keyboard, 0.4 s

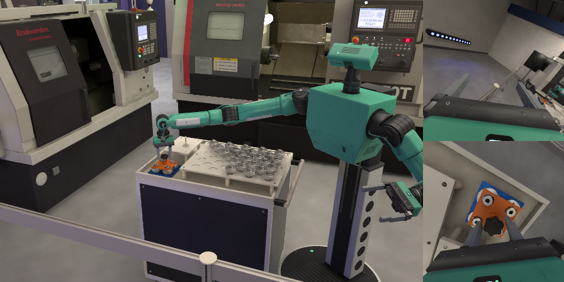R -265 879 1862, 0 100 0, -96 0 -29, 53. L 509 626 982, -99 7 -13, -15 -31 94, 110. Base. Camera 973, 0 39 92, 100 0 0

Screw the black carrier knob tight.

R> w1 q29
